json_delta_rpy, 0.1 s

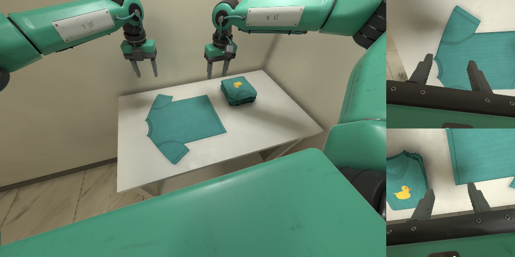R 601 -272 177, 0 -1 -100, 0 100 -1, 58. L 671 16 191, -1 0 -100, -23 -97 0, 61. Camera 125 -22 530, 54 -16 -82, -29 -96 0

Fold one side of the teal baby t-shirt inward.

{"right": {"position": {"x": 8.3, "y": 3.4, "z": -10.3}, "grip": 0.45}, "left": {"position": {"x": 6.0, "y": -4.9, "z": -13.7}, "rotation": {"roll": 0.2, "pitch": 0.0, "yaw": -1.1}, "grip": 0.48}}
